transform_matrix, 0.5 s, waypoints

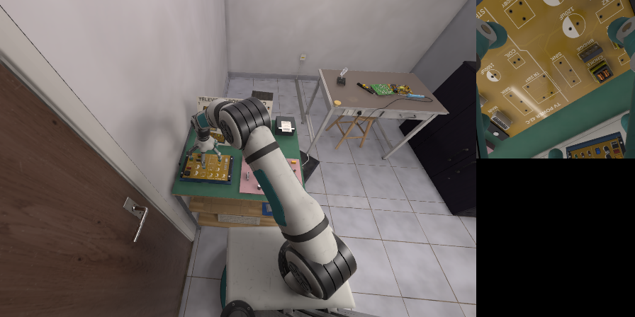R 605 352 103, 3 6 -100, 100 -7 3, 142, tips 0 -76 147, 76 -25 147, 47 65 147, -47 65 147, -76 -25 147. Base. Camera 16 188 896, 58 -1 -82, -2 -100 0
matrix: 0.068 0.997 0.030 0.605 0.996 -0.069 0.056 0.352 0.058 0.027 -0.998 0.103; gripper: 0.142; thumb: 0.000 -0.076 0.147; index: 0.076 -0.025 0.147; middle: 0.047 0.065 0.147; ring: -0.047 0.065 0.147; little: -0.076 -0.025 0.147
base: 0.000 0.000 0.000

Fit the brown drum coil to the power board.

matrix: -0.003 1.000 0.018 0.596 0.999 0.002 0.049 0.285 0.049 0.018 -0.999 0.101; gripper: 0.109; thumb: 0.000 -0.066 0.147; index: 0.057 -0.018 0.147; middle: 0.035 0.048 0.147; ring: -0.034 0.048 0.147; little: -0.056 -0.018 0.147
